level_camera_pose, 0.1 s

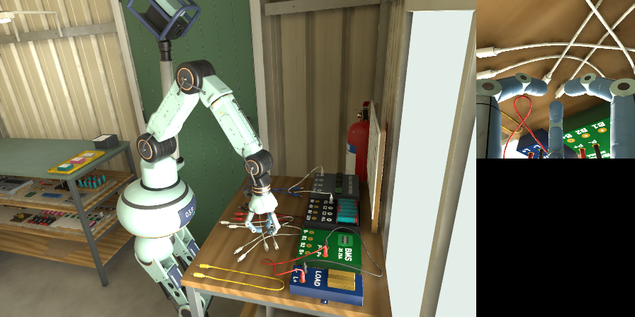R 33 659 905, 3 100 -4, 99 -2 12, 23, tips 0 -20 132, 17 10 132, -17 10 132. Base. Camera 711, -4 39 92, 100 9 0
R508665476503600496599498512023t500500500i500500500m500500500 B500500500

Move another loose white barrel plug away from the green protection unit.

R508672476504600494599496511024
